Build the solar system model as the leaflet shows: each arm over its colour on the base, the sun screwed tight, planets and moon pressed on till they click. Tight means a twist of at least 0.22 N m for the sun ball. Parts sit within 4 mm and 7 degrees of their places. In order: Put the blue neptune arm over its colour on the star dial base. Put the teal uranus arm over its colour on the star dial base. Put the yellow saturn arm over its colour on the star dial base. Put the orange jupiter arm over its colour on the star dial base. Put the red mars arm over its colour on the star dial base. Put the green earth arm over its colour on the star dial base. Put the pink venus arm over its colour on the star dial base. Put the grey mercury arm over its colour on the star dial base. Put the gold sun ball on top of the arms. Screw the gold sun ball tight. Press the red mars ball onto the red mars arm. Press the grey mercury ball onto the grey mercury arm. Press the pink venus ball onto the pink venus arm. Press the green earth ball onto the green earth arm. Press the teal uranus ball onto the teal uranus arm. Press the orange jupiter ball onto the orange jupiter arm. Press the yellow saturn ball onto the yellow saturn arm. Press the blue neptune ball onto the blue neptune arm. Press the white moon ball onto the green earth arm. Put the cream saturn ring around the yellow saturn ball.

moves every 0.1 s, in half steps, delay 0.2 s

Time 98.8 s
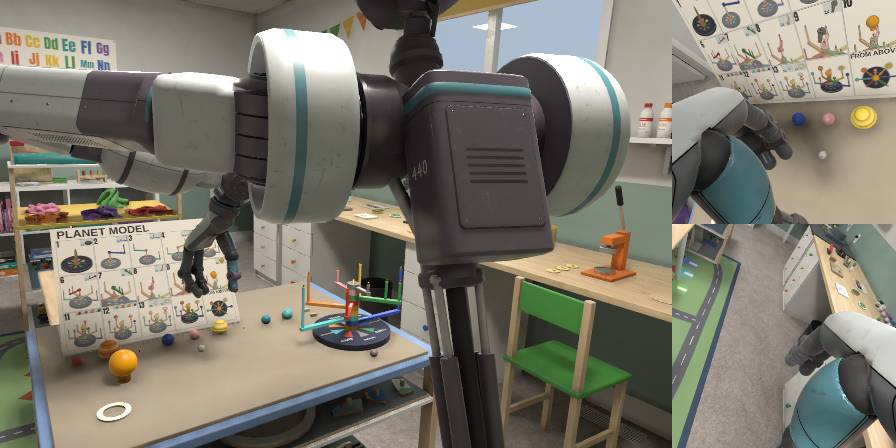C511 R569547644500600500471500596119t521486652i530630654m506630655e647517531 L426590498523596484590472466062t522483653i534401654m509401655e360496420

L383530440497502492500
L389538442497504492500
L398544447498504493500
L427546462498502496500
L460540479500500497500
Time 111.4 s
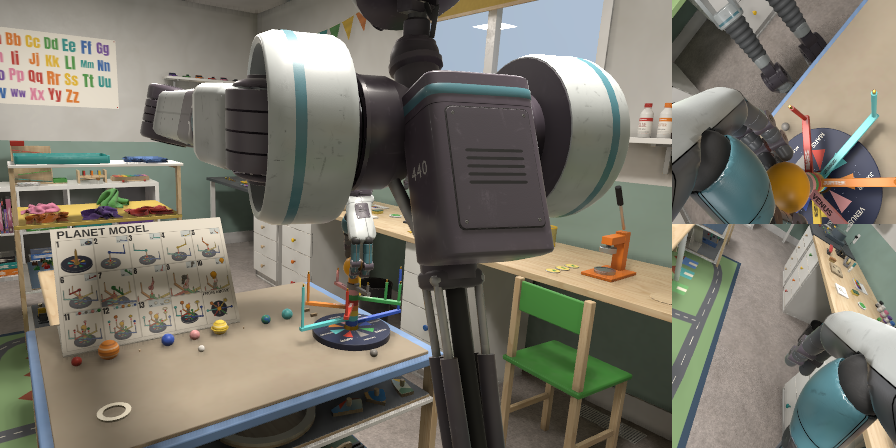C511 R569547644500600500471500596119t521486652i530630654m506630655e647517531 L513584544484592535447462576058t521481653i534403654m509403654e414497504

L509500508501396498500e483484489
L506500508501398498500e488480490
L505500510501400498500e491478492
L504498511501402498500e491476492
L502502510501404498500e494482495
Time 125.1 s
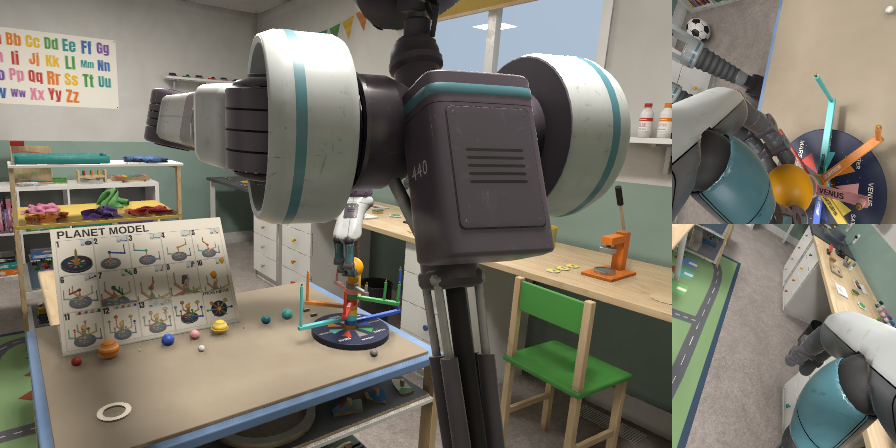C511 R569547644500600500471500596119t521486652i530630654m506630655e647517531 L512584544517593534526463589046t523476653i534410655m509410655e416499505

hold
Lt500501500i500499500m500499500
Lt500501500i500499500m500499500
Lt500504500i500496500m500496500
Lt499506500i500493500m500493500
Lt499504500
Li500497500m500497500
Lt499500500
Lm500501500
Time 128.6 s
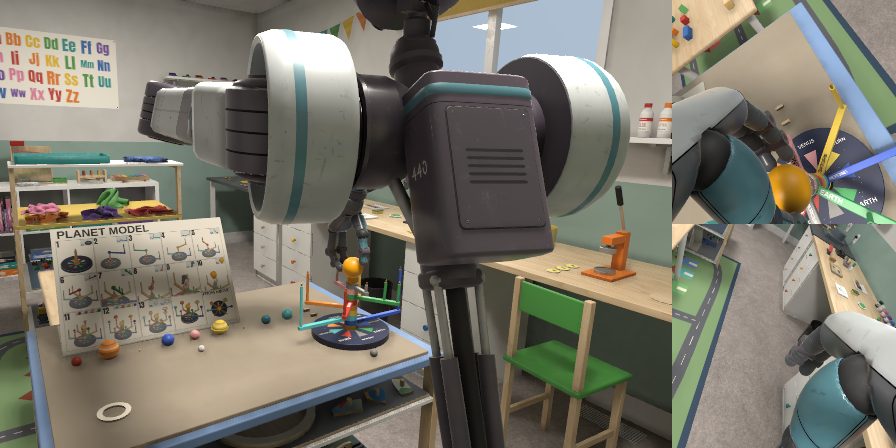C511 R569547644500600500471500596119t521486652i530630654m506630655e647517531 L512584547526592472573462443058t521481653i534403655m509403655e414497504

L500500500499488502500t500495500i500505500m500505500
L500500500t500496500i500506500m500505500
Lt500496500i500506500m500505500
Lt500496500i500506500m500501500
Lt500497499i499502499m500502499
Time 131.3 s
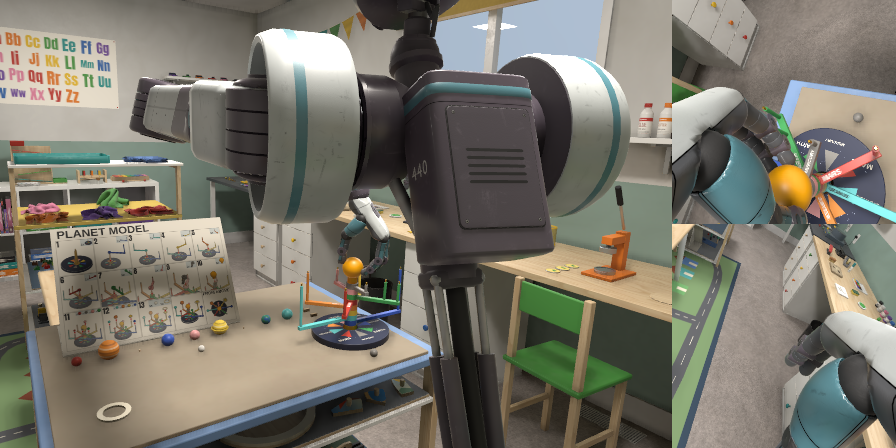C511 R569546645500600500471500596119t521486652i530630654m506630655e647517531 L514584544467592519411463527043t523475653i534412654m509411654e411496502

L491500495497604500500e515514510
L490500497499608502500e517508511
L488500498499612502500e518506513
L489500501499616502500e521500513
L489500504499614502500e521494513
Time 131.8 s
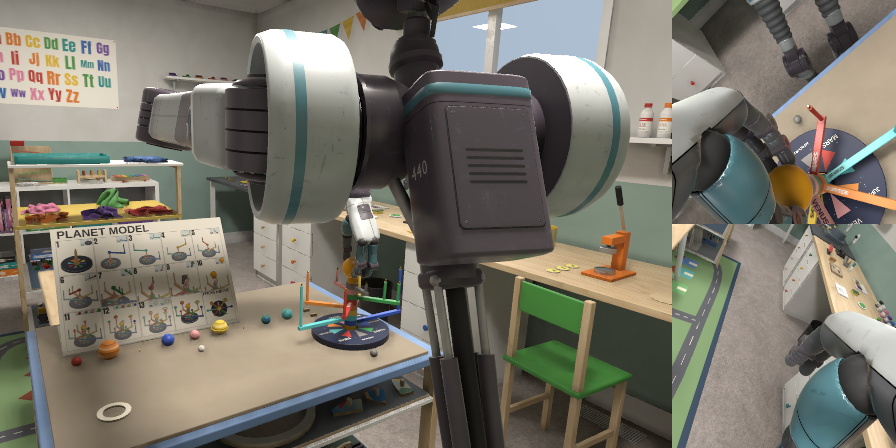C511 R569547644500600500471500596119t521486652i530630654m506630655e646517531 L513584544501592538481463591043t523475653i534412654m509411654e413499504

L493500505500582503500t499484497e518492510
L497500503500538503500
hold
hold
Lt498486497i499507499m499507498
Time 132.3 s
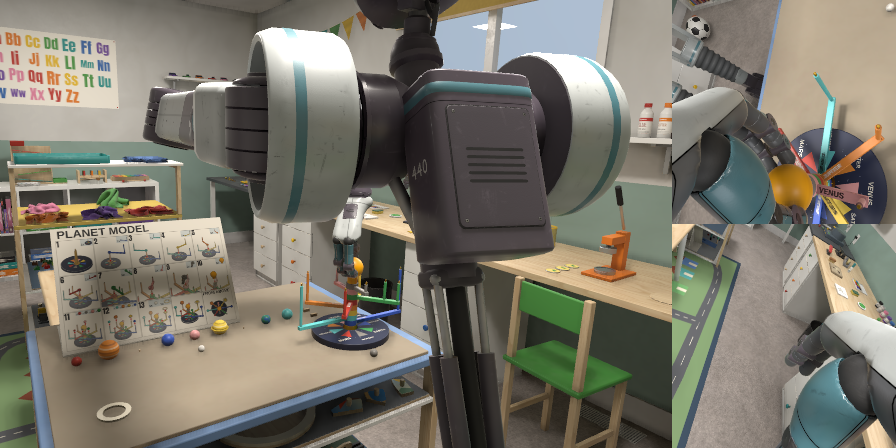C511 R569547644500600500471500596119t521486652i530630654m506630655e646516531 L512584544518592534526462589043t523474653i534412654m509411655e416499505

Lt499494499i500503500m500503499
Lt500501500i500500499m501500500
Li500499500m500499500
Lt500501500
Li500499500m500499500
Lt500502500i500498500m500498500
Lt499506500i500494500m500493500
Li499494500
Lt499503500m500496500
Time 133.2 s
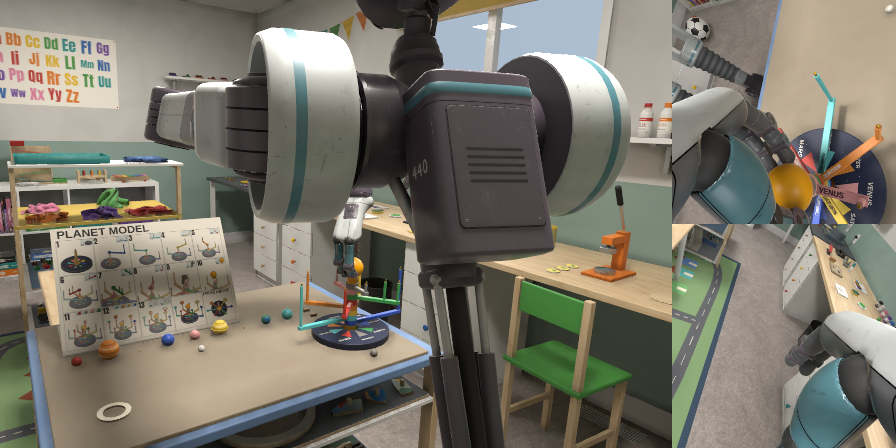C511 R569547644500600500471500596119t521486652i530630654m506630655e647516531 L512584544518592534526462589050t523478653i534408654m509407655e416498505

L500500500500498500500
L504500498500466500500
L508498497500422500500e491504495
L511498496499392502500e490500494
L511498499500384500500e487498491
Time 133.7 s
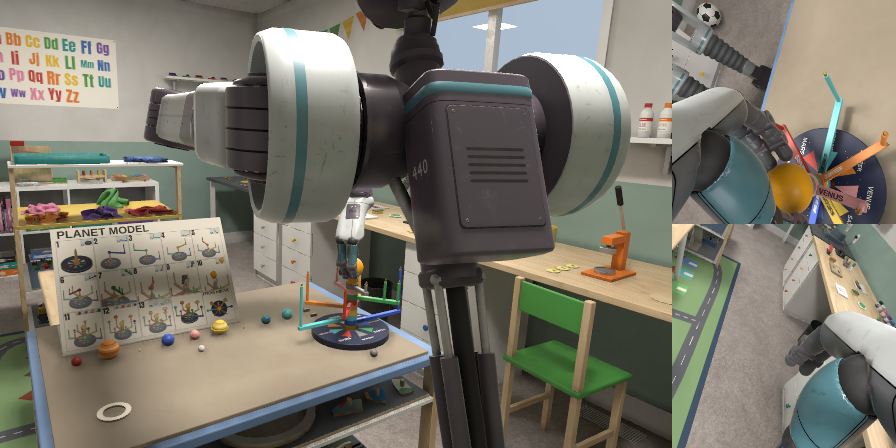C511 R569547644500600500471500596119t521486652i530630654m506630655e646517531 L513584544508592537501462593058t522481653i534403654m509403655e415499505

L512500502500388500500e485496490
L510500503501392498500e483492489
L510500506501394498500e485488490
L508500506501396498500e487484491
L505500510501400498500e487482491
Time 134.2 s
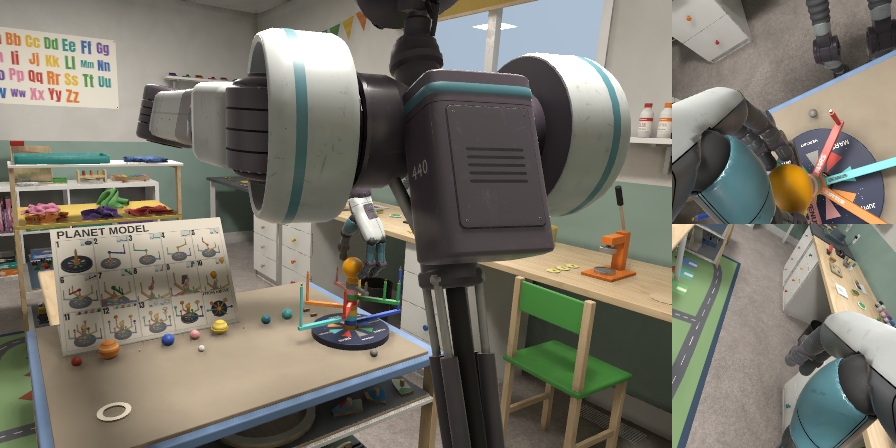C511 R569547644500600500471500596119t521486652i530630654m506630655e647517531 L514584544470592523418462543058t522481653i534403654m509403655e412497503

L504498511501402498500e491480492
L502498510503404500500e497478495
L502500510503404500500
L499502510503404500500e491504495
L497502510503402500500
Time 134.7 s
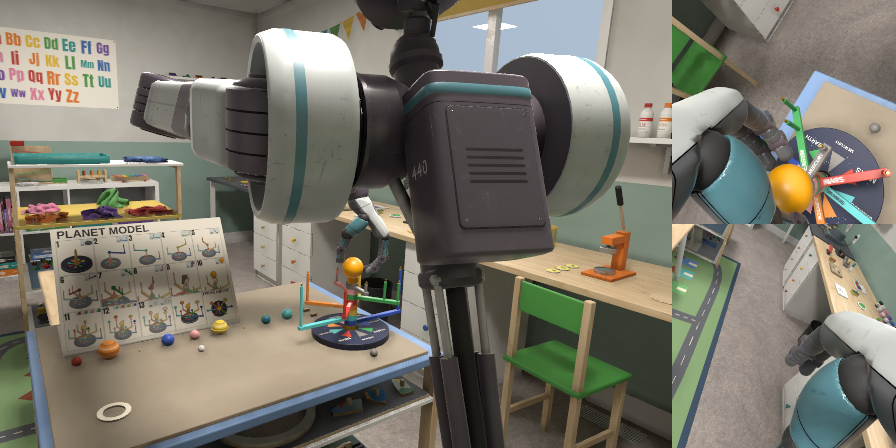C511 R569546644500600500471500596119t521486652i530630654m506630655e646516531 L515584545462592495412462471058t522481653i534403654m509403655e411492502

L494500510502400501500
L492498509502400501500e506494502
L492500506502398501500e509494505
L490500505503396503500e512498508
L489502504503390503500e515504510
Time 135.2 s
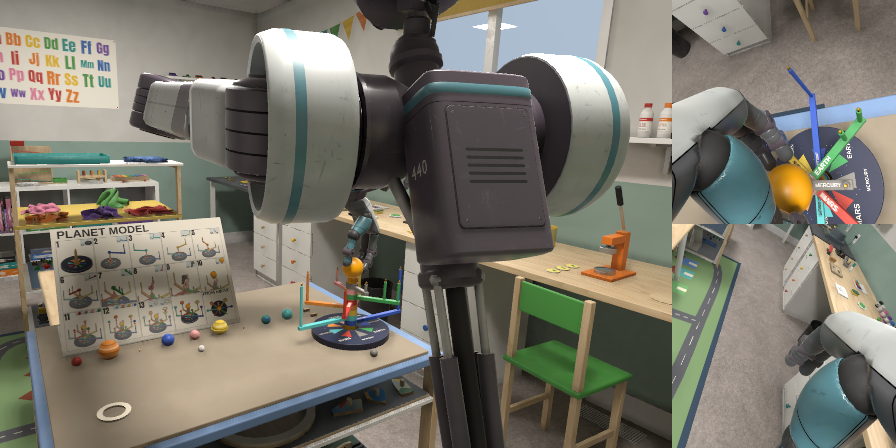C511 R569547644500600500471500596119t521486652i530630654m506630655e646516531 L514584547484592465477462410058t522481653i534403654m509403655e411492502

L489500504503386503500e515504510
L487500500500386503500e517508511
L488500495500386503500e517512511
L490500494500384503500e517516511
L491500492500390503500t499498500i500501500m500502499e515516510
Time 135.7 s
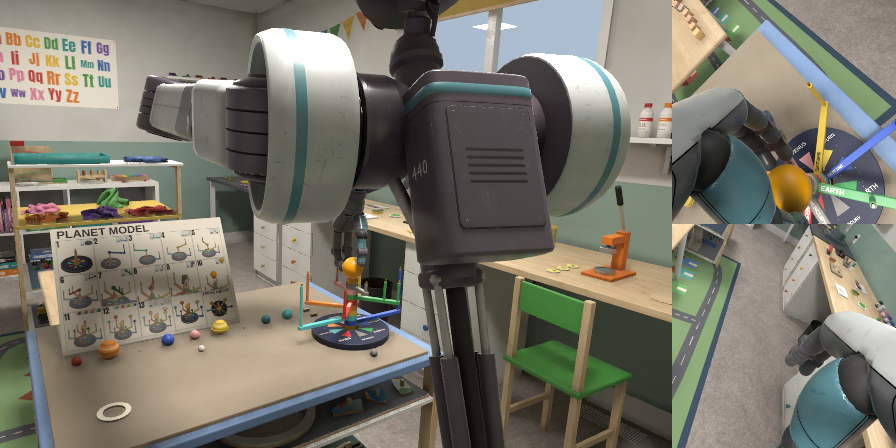C511 R569547644500600500471500596119t521486652i530630654m506630655e646517531 L513584547522592469565462435058t522481653i534403654m509403655e414495504

L494500495499428504500t499494500i500504500m500505499
L497500497499470504500i500505500m500505500
Lt500495500i500505500m500504500
Lt500496500i500504500m500504500
Lt500502500i500504500m500505500
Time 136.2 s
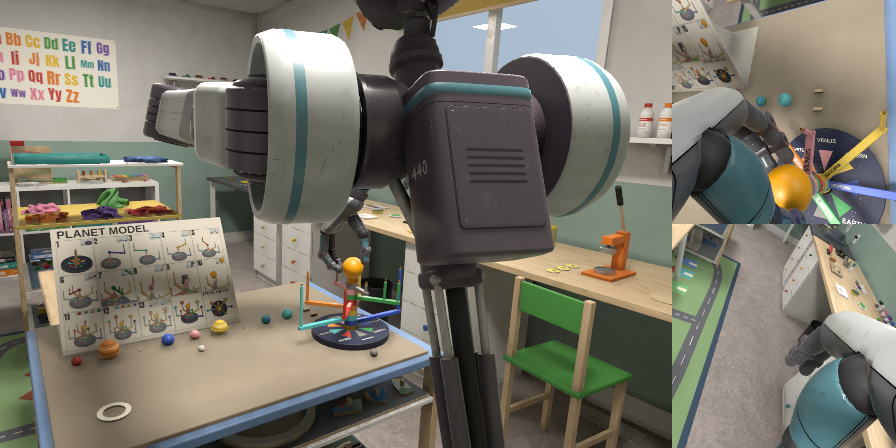C511 R569547644500600500471500596119t521486652i530630654m506630655e647517531 L512584546533593481587463469048t521476653i533408654m509408654e416497505

L500500500t500502500i500504500
Lt500497500i500501500m500501500
Lt501490499i500503500m500503499
Lt501484498i499505499m500506498
L501500498500506500500t501484497i499507499m500507498
L503502503498542499500t501483497i499509498m499509497
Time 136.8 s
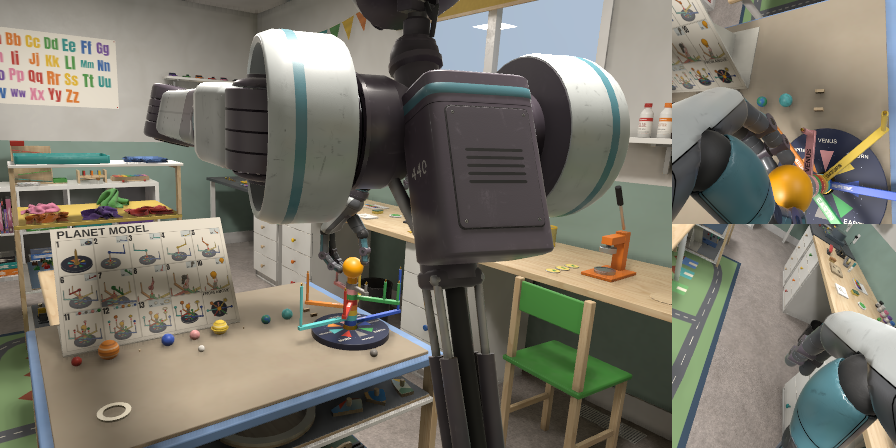C511 R569547644500600500471500596119t521486652i530630654m506630655e646517531 L512584546532593480587463469044t521474653i534410655m509410655e416497506

L508502506498586499500i499510498m499510497e490486494
L510502506500610497500e491482492
L512502505500616497500m500509498e485484490
L513502500500616497500e483490489
L514502499500616497500e483496489
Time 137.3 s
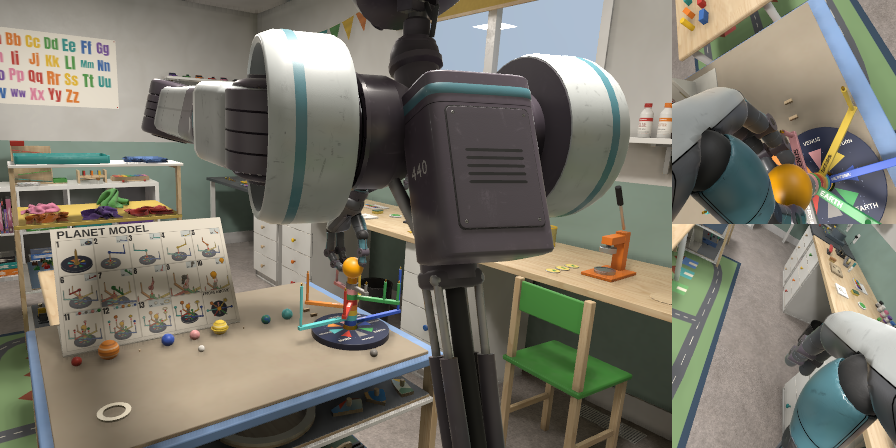C511 R569547644500600500471500596119t521486652i530630654m506630655e646517531 L513584547515592465553462424042t522474653i533411654m508411654e414493504

L513504498500614497500e483498489
L511504493500608497500e485500490
L509502492498604496500e487502491
L508502491497602497500e488490492
L505502491497600497500e495488496
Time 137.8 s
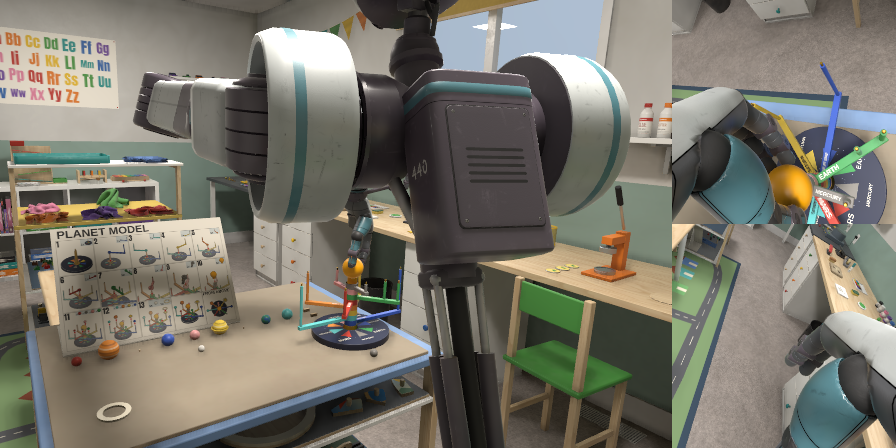C511 R569547644500600500471500596119t521486652i530630654m506630655e646517531 L514584547477592469463463415042t521474653i533412654m509411654e412492502

L503502490498598499500e498498499
L502502488497596497500e496512499
L499502489497596497500e497518500
L498502490497596497500e499520502
L496502489497598500500e505522504
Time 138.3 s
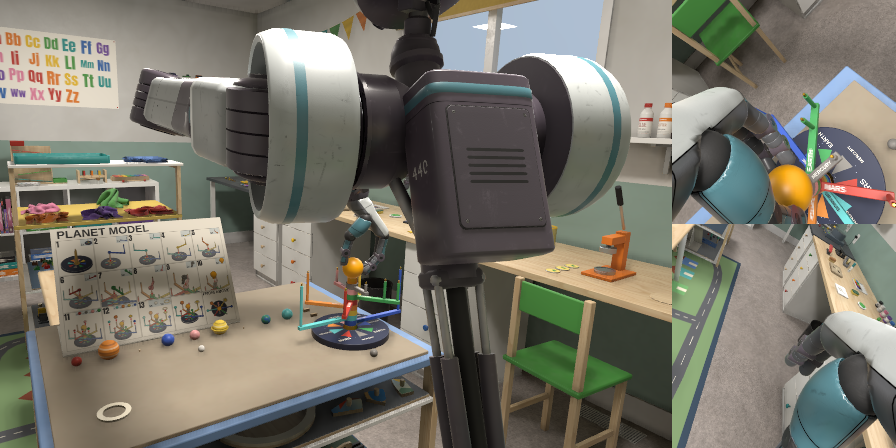C511 R569547644500600500471500596119t521486652i530630654m506630655e647517531 L515584545462592498410463477042t521474653i533412654m509411654e411492502

L495502490497598500500e508522506
L494502492497600500500e509520508
L491502492497604500500t499483496i499508498m500507498e511518509
L490502497497606500500e515514510
L488502498499610502500e521510513
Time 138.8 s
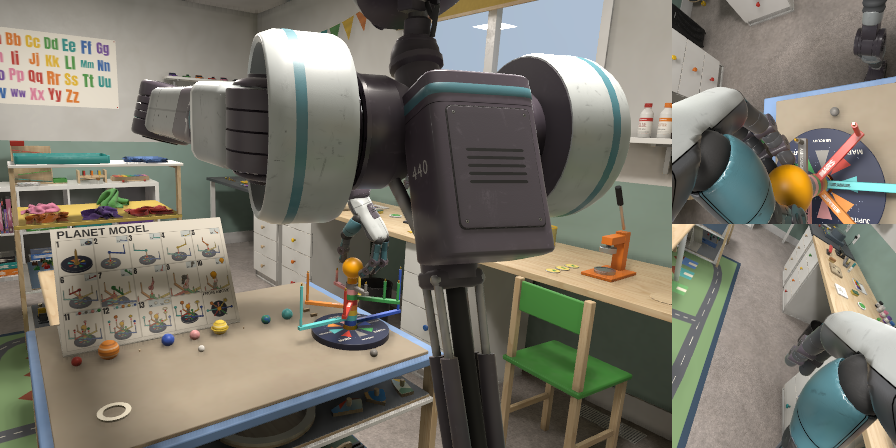C511 R569547644500600500471500596119t521486652i530630654m506630655e647517531 L514584544478592531432463563042t522474653i533412654m509412654e412497503

L489500501499614502500e521504513
L489500501499614502500e521498513
L490502505499604502500e521494513
L495500503500564503500
L499500502500524503500
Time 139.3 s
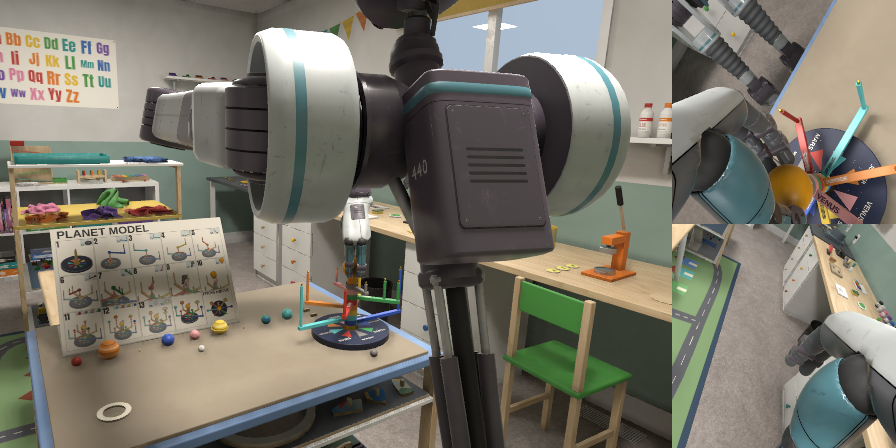C511 R569547644500600500471500596119t521486652i530630654m506630655e646516531 L512584544512592537508462592042t522474653i533411654m509411654e415498505

hold
hold
Lt499488498i500506499m500506499
Lt500497500i500502500m500502500
Lt500501500i500499500m500499500
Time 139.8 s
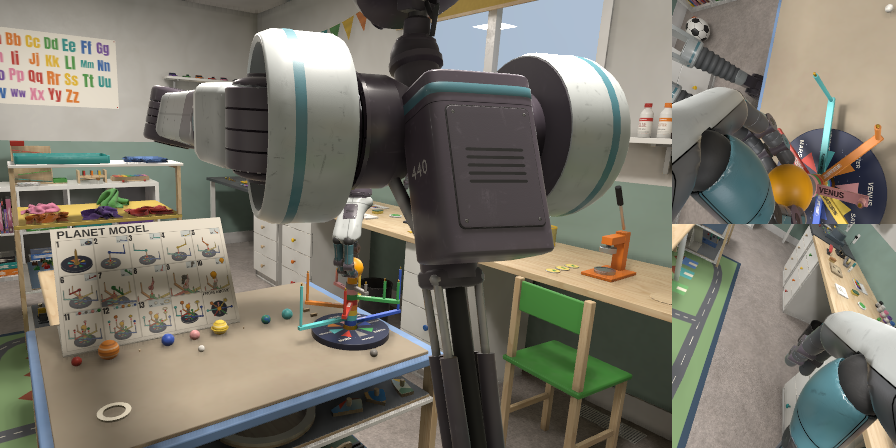C511 R569547644500600500471500596119t521486652i530630654m506630655e646517531 L512584544518592534526463589045t522476653i534410654m509410655e416498505

hold
Li500499500m500499500
Lt500501500i500499500m500499500
Lt500503500i500496500m500496500
Lt499506500i499493500m500493500
hold
L500500500t500503500i500497500m500497500
L501500498500490500500
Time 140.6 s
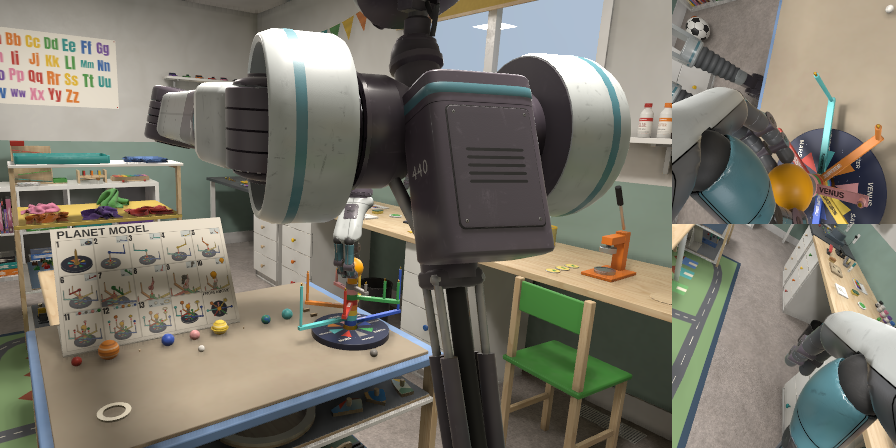C511 R569547644500600500471500596119t521486652i530630654m506630655e647517531 L512584544517592534525463589057t521481653i533403654m509403655e416498506

L505500497500448500500
L510498498502408501500e490504494
L511498499500388500500t500499500e488498492
L513498500500384500500e487494491
L512502502500388500500e485494490
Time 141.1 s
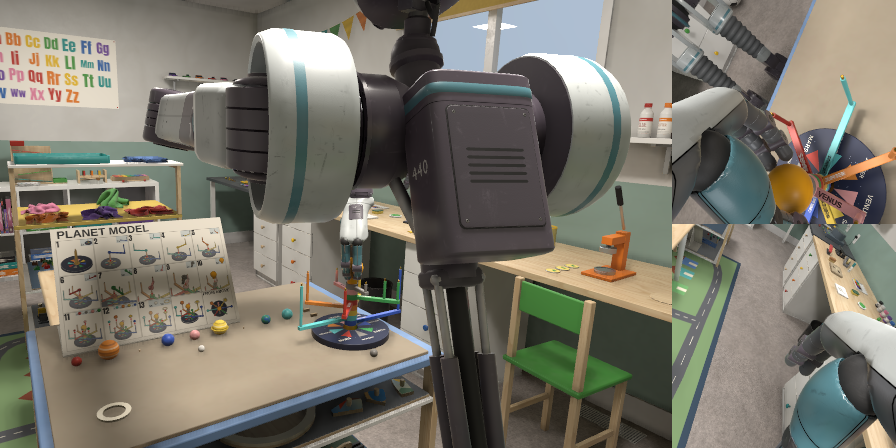C511 R569547644500600500471500596119t521486652i530630654m506630655e647517531 L513584544500592539485462591058t522481653i534403654m509403655e415498505

L510500503501392498500e485488490
L509500505501396498500e485486490
L506500508501398498500e487484491
L505498510501400498500e489480491
L504500511501402498500e492478494
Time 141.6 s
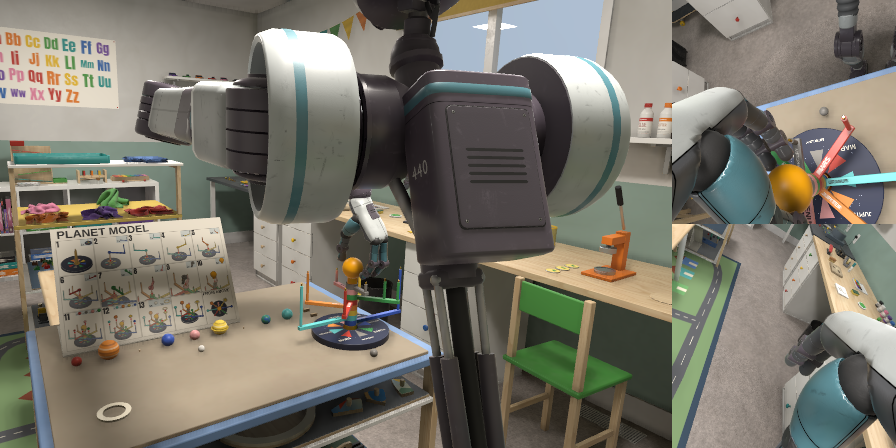C511 R569547644500600500471500596119t521486652i530630654m506630655e647517531 L514584545466592518412462529057t522480653i534403654m509403655e412495503

L504500511501404498500e492478494
L501502508503404500500e495496496
L498498512503404500500
L497500510503402500500
L494500510503400500500
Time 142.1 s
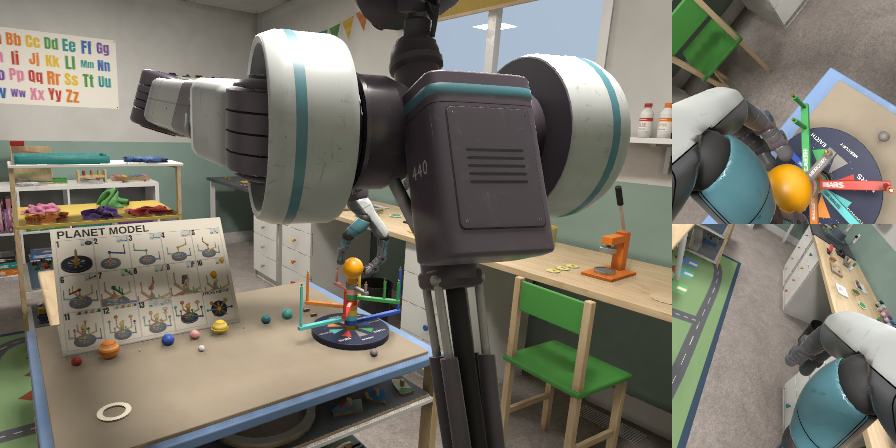C511 R569546644500600500471500596119t521486652i530630654m506630655e647516531 L514584546464592486422462451057t522480653i534403654m509403655e411491502

L494500508502398501500
L492500506502396501500e510498506
L490500505503394503500e513496509
L489500504503390503500e515498510
L489500501500386503500e517506511
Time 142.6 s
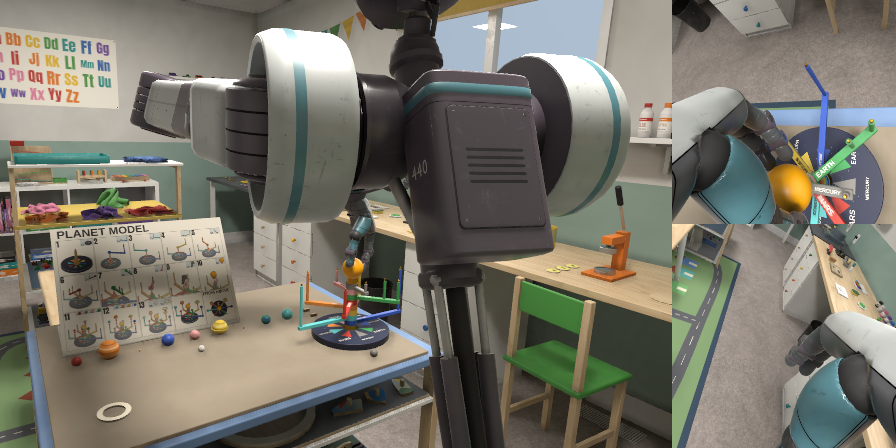C511 R569547644500600500471500596119t521486652i530630654m506630655e646517531 L514584547487592464484462409057t522480653i534403654m509403655e412491502

L488498498500384503500e517508511
L488500495500384503500e517512511
L488502492500386503500e517516511
L492500494499404504500t500497500i500503500m500503500e515516510
L495500496499446504500t500495500i500505500m500505500e512508508
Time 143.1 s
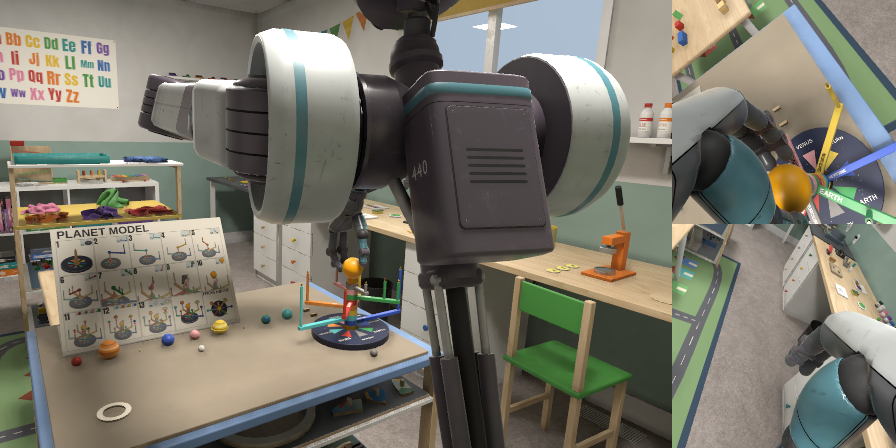C511 R569547644500600500471500596119t521486652i530630654m506630655e646517531 L512584547528592474576462448057t522480653i534403654m509403655e415494505

Lm500505500
L501500498499498502500t500496500i500505500m500505500
Lt499496500i500505500m500505500
Lm500501500
Lt499500500i500501500m500501499
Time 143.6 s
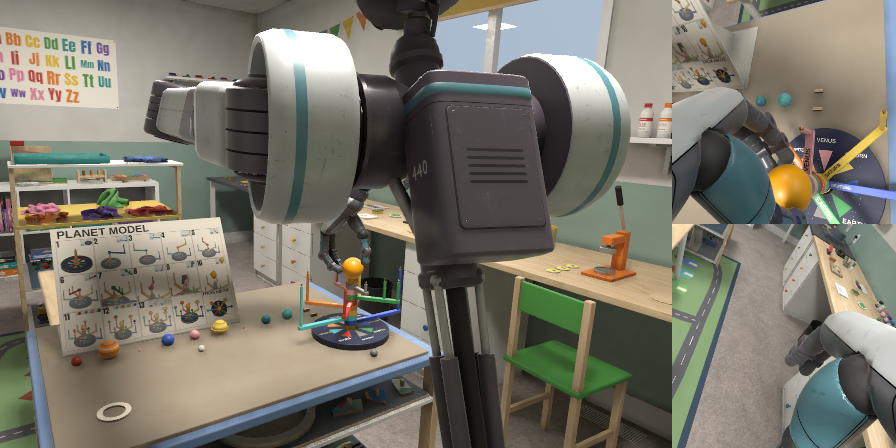C511 R569547644500600500471500596119t521486652i530630654m506630655e647517531 L512584546533593481587463469045t522475653i534410655m509409655e416496506

Lt500494499i499502500m500504499
Lt501487498i499505499m500507498
Lt501484497i499508499m500509498
L502500501500518500500
L505502504500560500500t501484497i499509499m500510498
L508502506498598499500i499509498e488484492
L510502506498614499500e487480491
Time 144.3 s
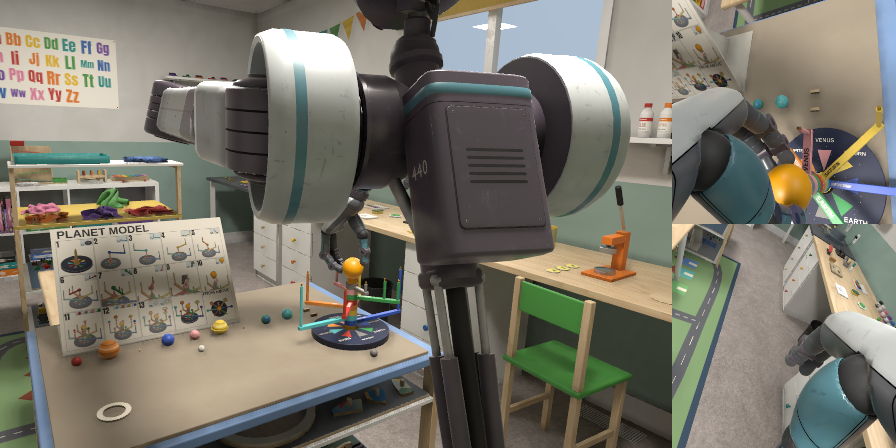C511 R569547644500600500471500596119t521486652i530630654m506630655e646517531 L512584547525593472575463445043t522473653i533411655m509410655e416495505

L513502503500616497500e483486489
L513502500500616497500e482492487
L513502498500614497500e482496487
L512504495500610497500e485500490
L511504493498606496500e487502491
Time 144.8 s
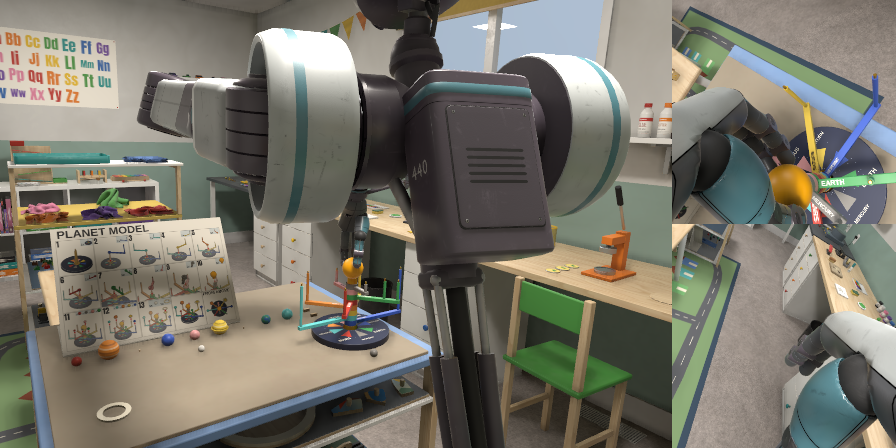C511 R569547644500600500471500596119t521486652i530630654m506630655e647516531 L514584547488592464491463408042t522474653i533411654m509411655e413491503

L508502491498604496500e487494491
L505502491498602496500e494488495
L503502490497600497500e495496496
L503502490498598499500e498508499
L501502490498596499500e496516499
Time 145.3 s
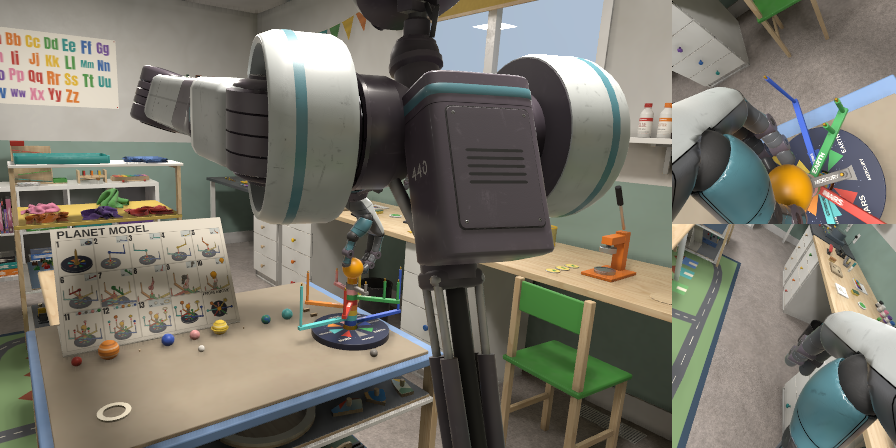C511 R569547644500600500471500596119t521486652i530630654m506630655e647517531 L515584546465592485425463446042t522474653i533412654m509411655e412489502

L499502489497596497500e499522502
L498502490496596499500e502524504
L495502490497598500500e506524505
L495502490497600500500e508522506
L492502491497602500500t498483497i500507499m500508498e509520508
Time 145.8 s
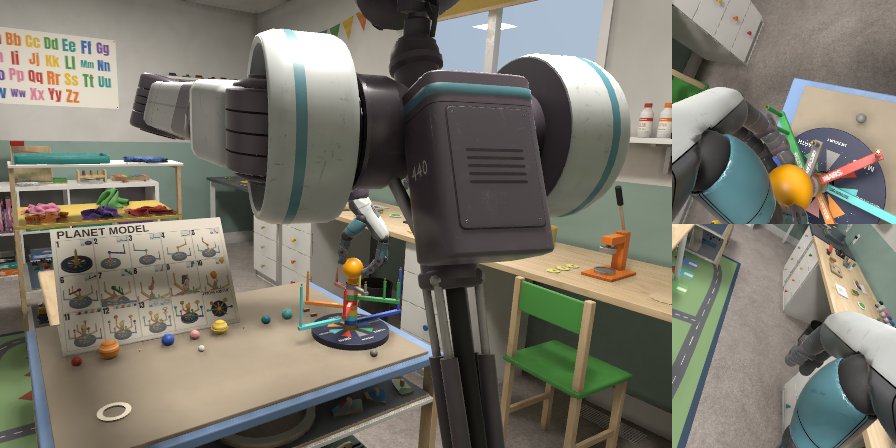C511 R569547644500600500471500596119t521486652i530630654m506630655e647517531 L514584544468592521413462532042t523474653i533412654m509411655e411494502

L490502494497604500500e515518510
L490502497497608500500e517514511
L488502498499612502500e521508513
L487502500499614502500e522504514
L487502502497616503500e522496514
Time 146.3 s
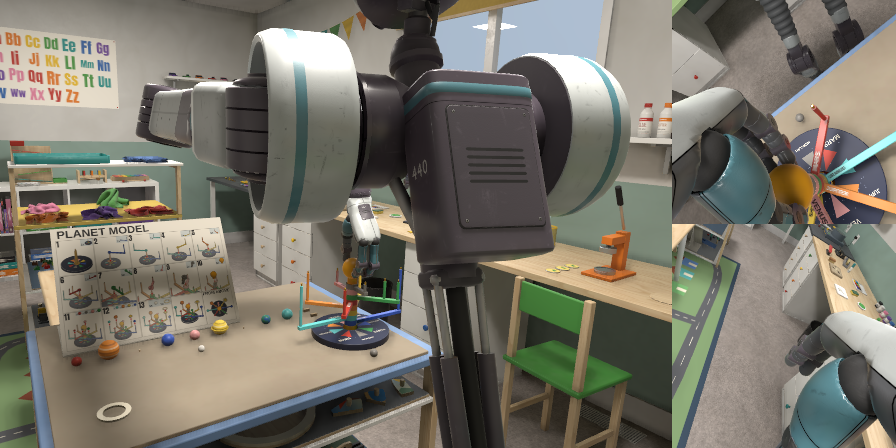C511 R569547644500600500471500596119t521486652i530630654m506630655e646517531 L513584544499592539477462590042t524474653i534411655m509411655e413498504

L492502503497592503500e517494511
L496502502499548504500t494484496
hold
L500504500500502503500t490484496i499508498
hold
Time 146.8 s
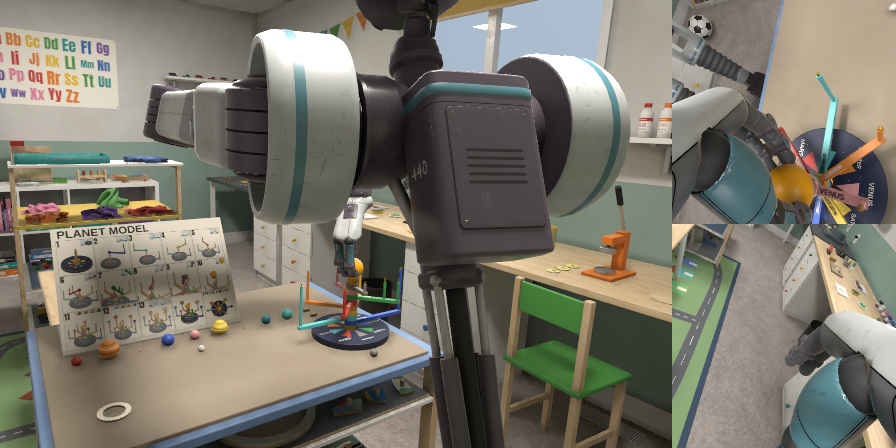C511 R569547644500600500471500596119t521486652i530630654m506630655e646517531 L512584544518592534525463589041t528473653i534411655m508411655e416497505

Lt495492499i500504500m500504499
L502502501t501500500i500500501m500500501
Li500499500m500499500
Lt500501500
Li500499500m500499500
Lt498501500i500499500m500498500
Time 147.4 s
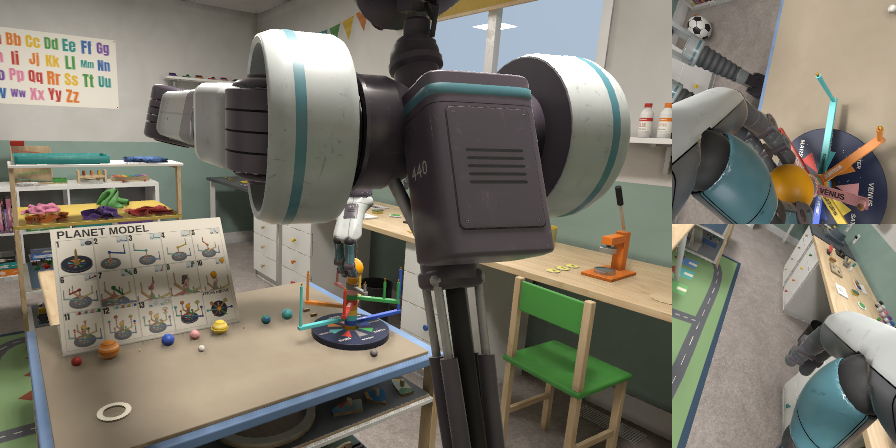C511 R569547644500600500471500596119t521486652i530630654m506630655e647517531 L512584544518592534525463589044t529474653i534410655m508410655e416497506

Lt498505500i500495500m500494500
L500502500t495510499i499491499m501490499
Lt494509500
Lt495505500i500496500m501496500
Lt497501500
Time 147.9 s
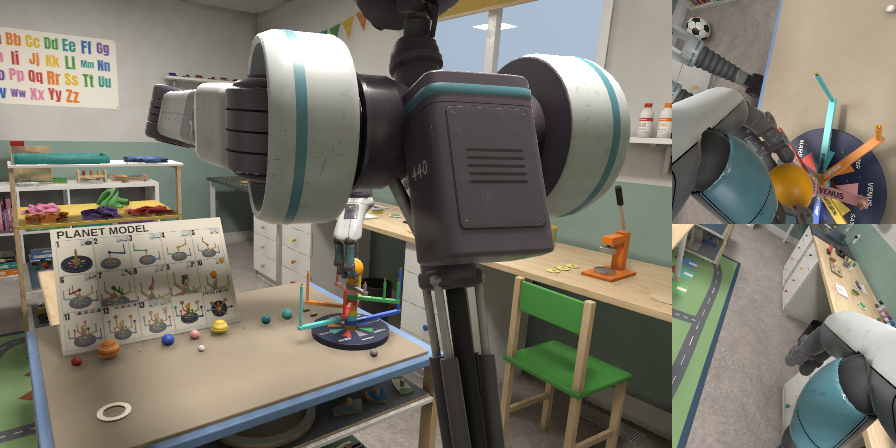C511 R569547644500600500471500596119t521486652i530630654m506630655e647517531 L512585544517593534525463589061t525483653i534401654m509401654e417497506

Lt499499500
L500488500t499499500
L500466500
L480456493498496499500t499496500i500504500m500504500
L443464480494486498500t500493500i500507500m500508500e443482462
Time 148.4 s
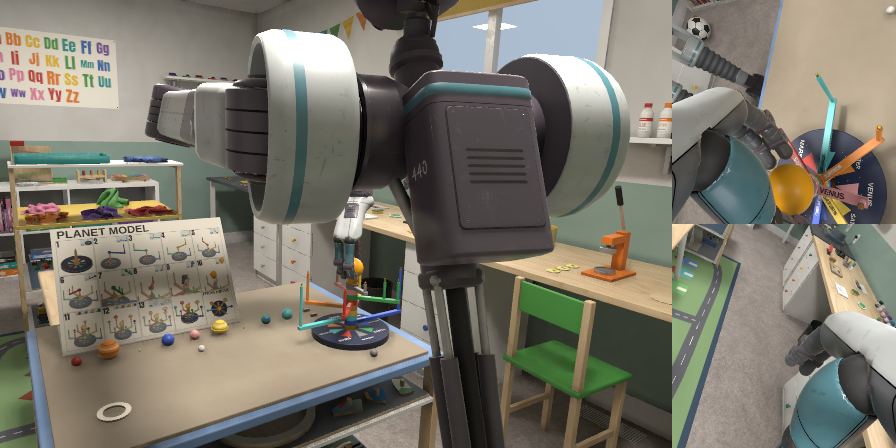C511 R569547645500600500471500596119t521486652i530630654m506630655e647517531 L512580544517592534525463589062t521483653i534401655m509400655e416496506

L407484470490478497500t500490500i500510500m500510500e416494441
L386502464487474494500t500489500i500511500m500511500e403506425
L379518460485472493500t500490500i500510500m500506500e400518414
L378520461487470494500t500497500i500505500m500506500e405518408
L379520460487470497500t500497500i500503500e412518406
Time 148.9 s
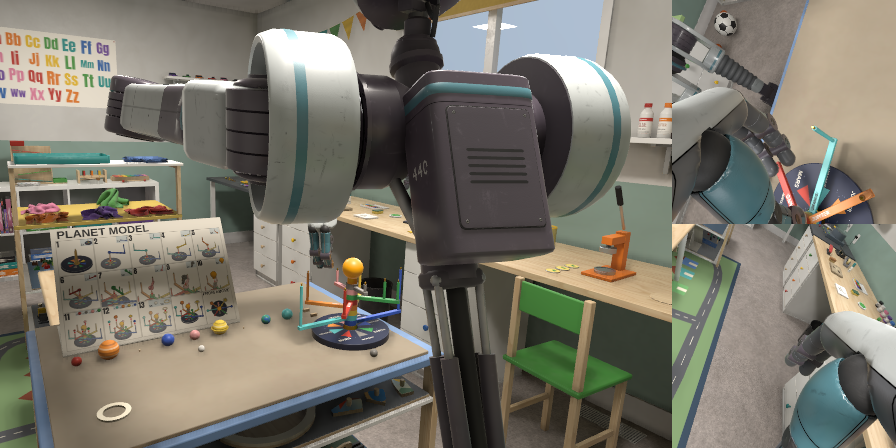C511 R569546644500600500471500596119t521486652i530630654m506630655e647517531 L489578536515594529506470595037t521471653i534414655m509413655e396495490

L379518460487470497500t500500499m500502500e422514404
L379520460487470497500t500494499i499504500m500503499e428514402
L379518463487468497500t500498500i500501500m500501500e435512400
L379524460486468498500t500497500i500502500m500503499e444514405
L381524461487470500500t500501501i500499500m500499500e450512405
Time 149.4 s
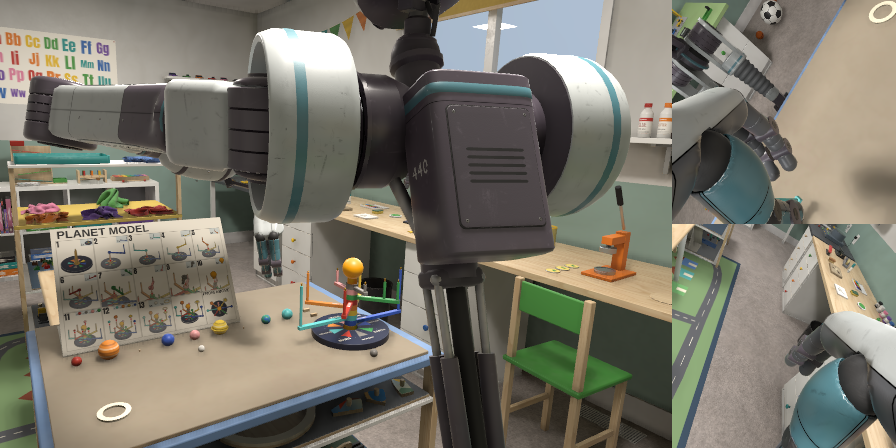C511 R569547644500600500471500596119t521486652i530630654m506630655e647517531 L457584525512597522478481596028t522466653i534419655m509418654e375500463

L382530462490470499500e459512410
L382532462490470499500m500499500e465512412
L383536461489470501500e471512417
L383540461489470501500e477514425
L385542465490470499500e482514432
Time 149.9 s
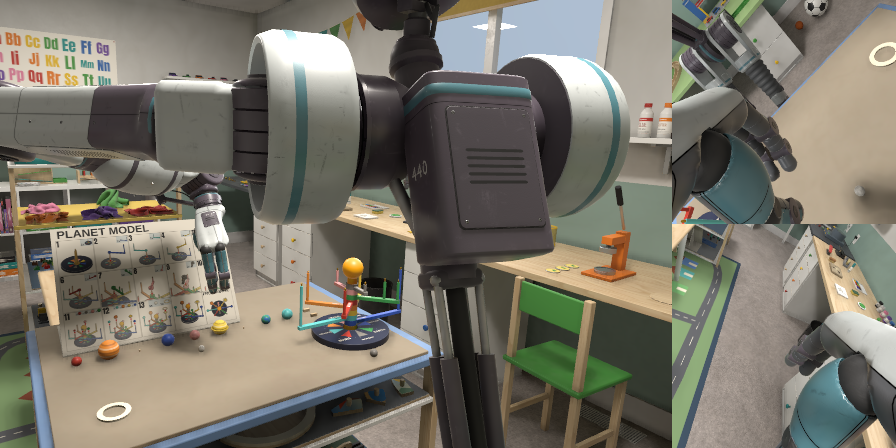C511 R569547644500600500471500596119t521486652i530630654m506630655e647517531 L422593513507599514450492586029t521467654i534418655m509417654e364503439

L385544465492470501500e485514437
L386546464490470502500e488512443
L386546464492470503500e490512450
L386544464492472503500e494508458
L385546462492472503500
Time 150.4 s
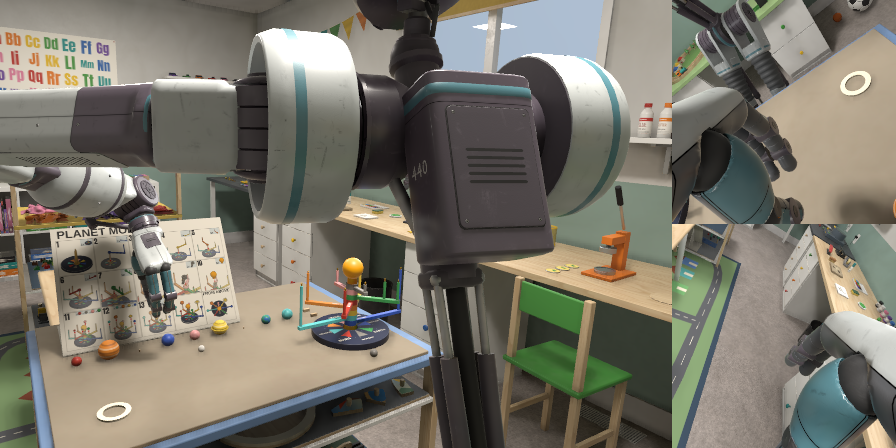C511 R569547644500600500471500596119t521486652i530630654m506630655e647517531 L392605503504600507428498570029t521467654i534418655m509417654e360506423

L387542466492470503500
L392546463492472503500
L408536472493476505500e499508486
L433526480496482505500e499502492
L461514487499490504500e498500499
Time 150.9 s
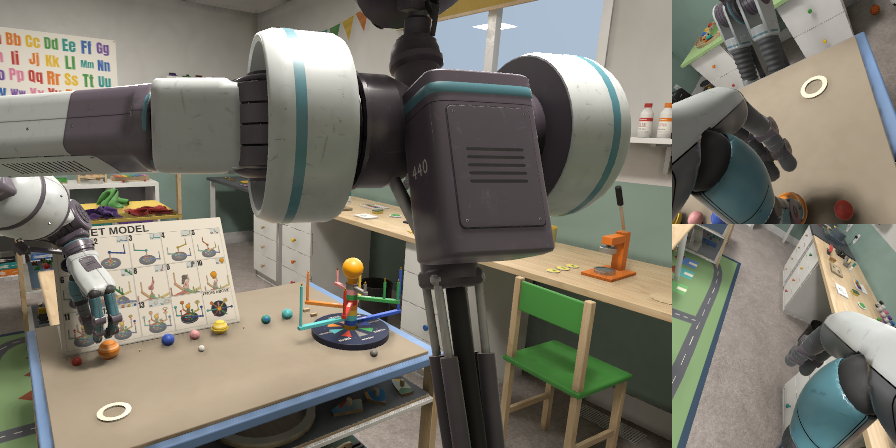C511 R569547644500600500471500596119t521486652i530630654m506630655e647517531 L364615494502600501414501550029t521467654i534418655m509417654e359510416

L484504494e500500494
L497500500
L502500501499500502500
hold
L500500500
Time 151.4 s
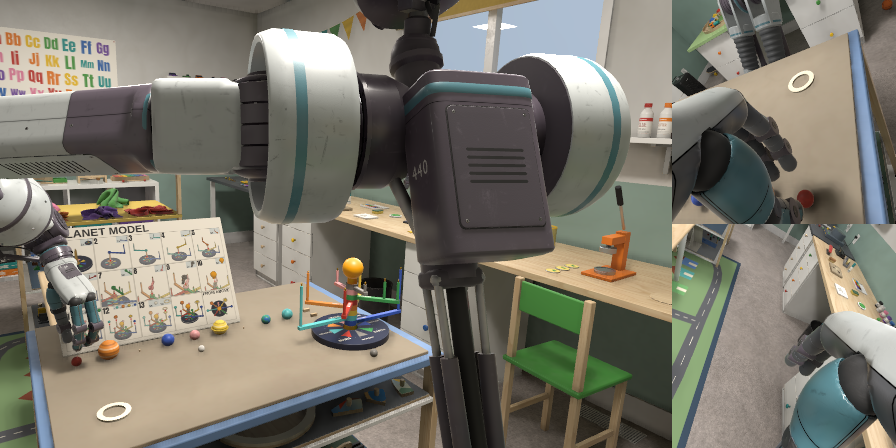C511 R569547644500600500471500596119t521486652i530630654m506630655e647517531 L361616493500600500412500548029t521467654i534418655m509417654e359510416

L500508500
L498524499
L498538499
L498544499
L500540500
